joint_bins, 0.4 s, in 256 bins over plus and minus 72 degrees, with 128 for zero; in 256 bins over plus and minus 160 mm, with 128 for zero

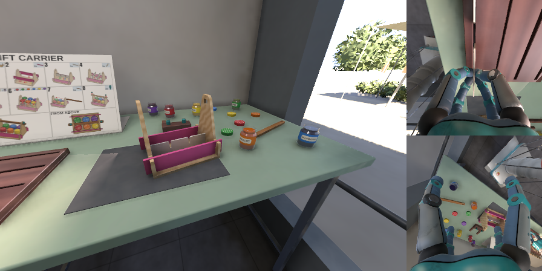R joints 124 87 -92 113 -56 98 141, 363 -318 317, 0 0 -100, 0 100 0, 126, tips 0 -73 123, 72 0 123, 0 72 123, -72 0 123. L joints 64 86 -71 132 -94 76 116, 337 334 48, 0 0 -100, 57 82 0, 1, tips 0 6 122, 8 0 122, 0 -8 122, -7 0 123. Torso joints 394. Base. Head -8 27. Camera 168 -12 198, 88 -12 -46, -14 -99 0

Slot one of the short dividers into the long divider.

128 128 128 128 128 128 128 255 128 128 128 128 128 128 128 128 128 128 128 128 152 111 133 120 146 146 124 0 128 128 128 128 128 128 128 128 128 128 128 128 129 128 128 128 128 128
